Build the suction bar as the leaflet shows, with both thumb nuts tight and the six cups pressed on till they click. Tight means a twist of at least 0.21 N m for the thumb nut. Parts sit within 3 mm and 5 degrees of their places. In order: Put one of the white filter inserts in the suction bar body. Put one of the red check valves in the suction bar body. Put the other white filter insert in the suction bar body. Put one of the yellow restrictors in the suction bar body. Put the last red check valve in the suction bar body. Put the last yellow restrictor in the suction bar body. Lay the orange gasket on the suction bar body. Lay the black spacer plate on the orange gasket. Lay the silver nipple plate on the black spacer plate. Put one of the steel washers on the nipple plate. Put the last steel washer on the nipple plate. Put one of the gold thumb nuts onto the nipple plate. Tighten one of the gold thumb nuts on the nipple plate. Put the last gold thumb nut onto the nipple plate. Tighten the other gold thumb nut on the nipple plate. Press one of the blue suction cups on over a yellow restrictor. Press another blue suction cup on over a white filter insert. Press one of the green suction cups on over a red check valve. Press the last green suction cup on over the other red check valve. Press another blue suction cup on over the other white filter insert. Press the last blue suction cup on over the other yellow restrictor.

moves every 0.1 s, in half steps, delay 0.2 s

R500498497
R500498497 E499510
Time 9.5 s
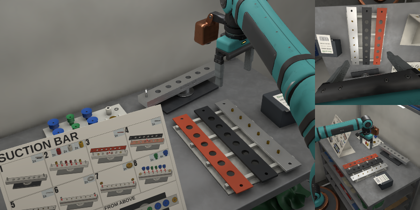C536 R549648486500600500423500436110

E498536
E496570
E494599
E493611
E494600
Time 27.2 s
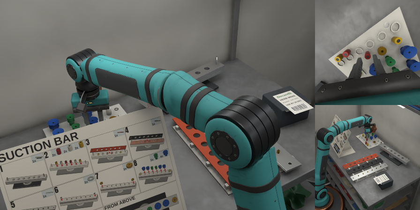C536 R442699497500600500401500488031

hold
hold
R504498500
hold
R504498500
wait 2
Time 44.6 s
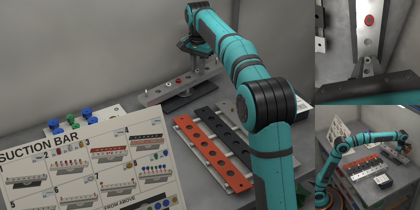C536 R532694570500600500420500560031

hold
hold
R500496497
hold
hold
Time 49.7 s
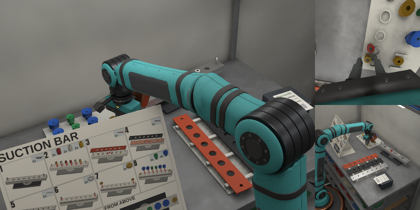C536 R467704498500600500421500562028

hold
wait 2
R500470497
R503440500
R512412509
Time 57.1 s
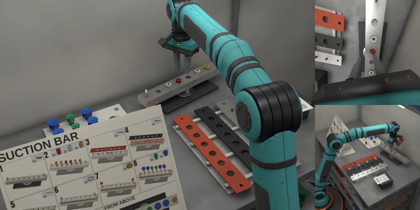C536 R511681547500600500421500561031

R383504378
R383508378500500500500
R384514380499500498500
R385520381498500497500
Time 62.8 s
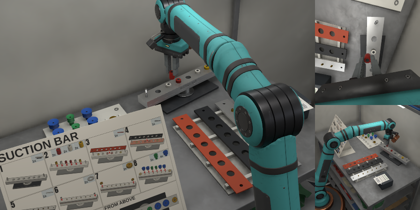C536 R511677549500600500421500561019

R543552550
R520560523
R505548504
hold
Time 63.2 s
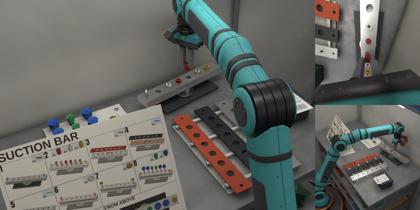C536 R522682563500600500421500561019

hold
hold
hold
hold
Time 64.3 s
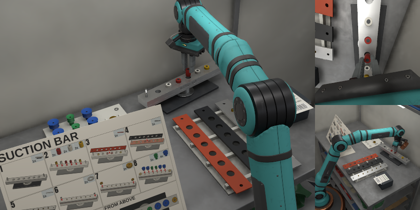C536 R522687563500600500421500561019

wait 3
R500500497499498498500
R501504494495498494500
R501508494495500491500
R499510496
R500512497499500496500
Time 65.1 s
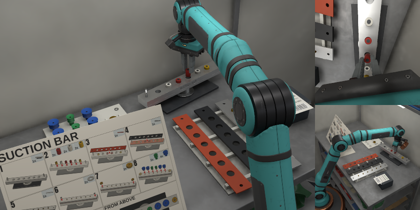C536 R522688563502600498420503560019

R500512497
R500512497
R500512497
R500512497
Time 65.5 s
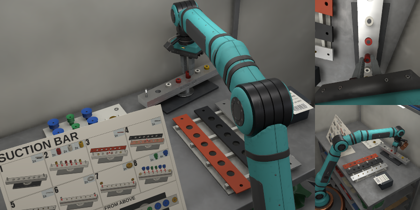C536 R522691563504600498420505560019

R500512497
R500510497
hold
hold
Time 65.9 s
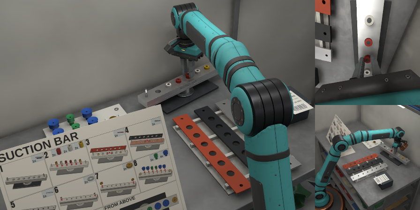C536 R522693563504600498420505560019

R499498498
hold
hold
R500498497500500500512
R500498497
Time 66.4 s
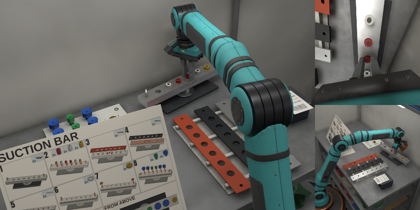C536 R522693563504600498420505560019

hold
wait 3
R500466497
R495438494
R474418479501496502500
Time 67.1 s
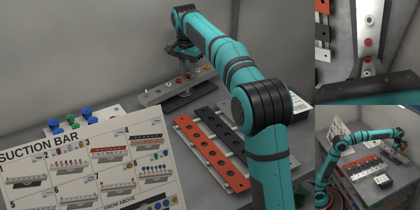C536 R522694563504600497420505560031

R445424461501492502500
R411450439501488502500
R388476421501484502500
R373498411500482503500
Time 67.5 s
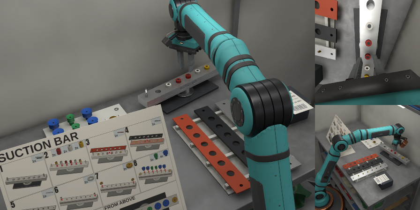C536 R517682559504600498419504558031

R367506406501480504500
R366506405500480504500
R367508405500480504500
R367508405502480503500
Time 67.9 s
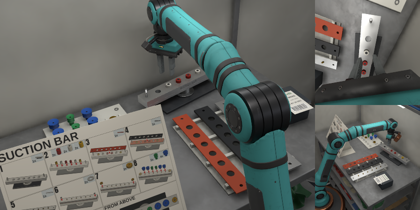C536 R497681546503600499413503550031

R367510404502480504500
R369512403502480504500
R371514402499480503500
R373514401499480503500
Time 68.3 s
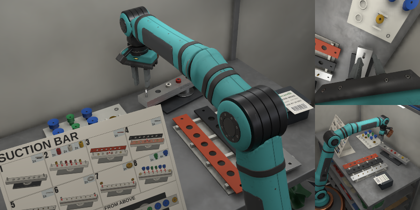C536 R475683530502600500408501539031

R373516401499480503500
R372518400501478502500
R374520399501478502500
R374522400501478502500
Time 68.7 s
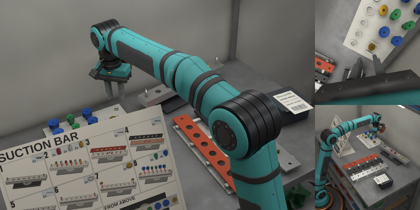C536 R454686514501600500404501528031

R377522400499480502500
R379524403498480502500
R388528410498482500500
R419540433498486500500
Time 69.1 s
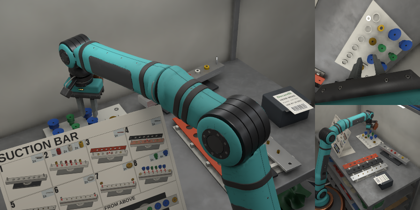C536 R433690498500600500401500516031

R453550462
R482540484500496502500
R498522496
R502506500500500502500
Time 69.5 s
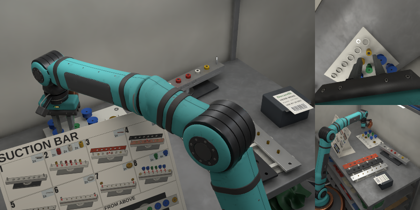C536 R420697488501600500400501509031

R502498500
hold
hold
hold
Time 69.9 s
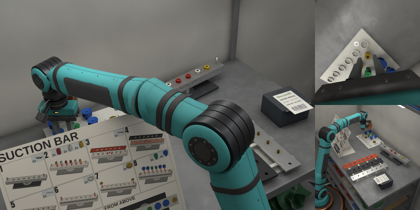C536 R419699487500600500400500509031

hold
R506498501
hold
hold
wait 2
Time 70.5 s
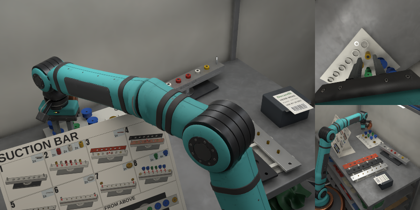C536 R420699488500600500400500509031

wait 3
R500518500
R500536500
R500536500
hold
R502502500
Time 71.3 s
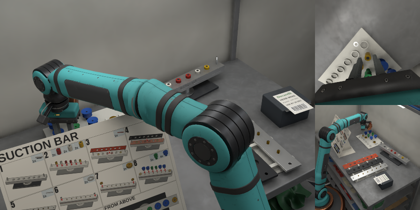C536 R419704488500600500400500509031

R502498500
hold
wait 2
R502498500500500500469
hold
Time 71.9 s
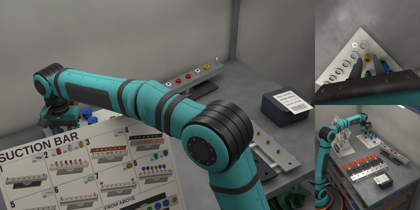C536 R419704488500600500400500509031

hold
hold
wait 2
R502466498
R504436502
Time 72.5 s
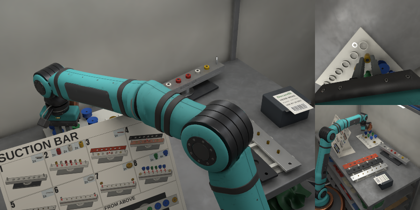C536 R419704488500600500400500509019

R519408510
R540404527
R573420552
R601442575500502500500
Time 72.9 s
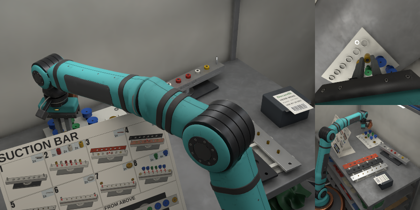C536 R421693489500600500400500509019

R622462590
R629472595
R632474594500502500500
R632474594
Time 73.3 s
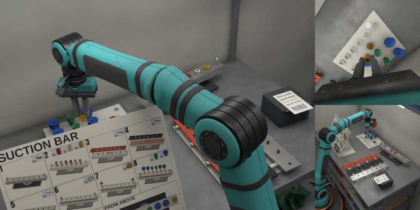C536 R439685503500600500400500510019

R634474593
R634476593502502498500
R634476591
R634476590502502498500
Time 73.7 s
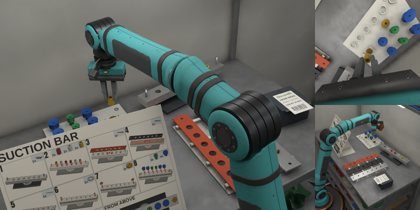C536 R460681518499600499401499510019

R635476590502502500500
R630480586
R613500574500502500500
R587524558500502498500
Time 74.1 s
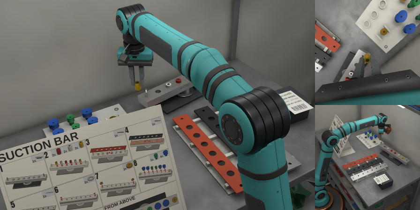C536 R482678533499600500401499512019

R552548534
R526558515
R508544501
R502524498502500500500
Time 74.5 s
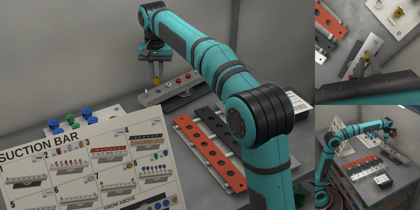C536 R494684541500600499401500513019

hold
hold
hold
hold
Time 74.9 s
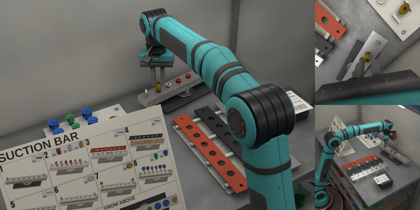C536 R494687541500600500401500513019

hold
R498496496
hold
hold
R499498496
R499498496
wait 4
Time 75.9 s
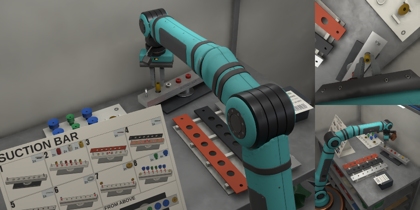C536 R494687541500600500401500513019

hold
R500500498
R498504498
R498508498
R498512496
R499512496
R499512496
R502512498
